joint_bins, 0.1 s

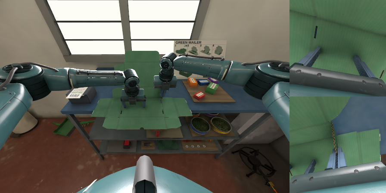R joints 95 23 -97 78 87 -81 54, 564 -104 885, 17 -1 -99, 3 -100 1, 3. L joints 94 21 -104 89 83 -74 71, 518 59 837, 21 0 -98, 2 -100 0, 100. Torso joints 309. Base. Head 0 40. Camera 111 0 1247, 77 0 -64, 0 -100 0

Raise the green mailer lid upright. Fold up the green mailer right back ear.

127 135 124 147 111 138 143 8 128 128 128 128 128 128 128 231 128 128 128 128 128 128
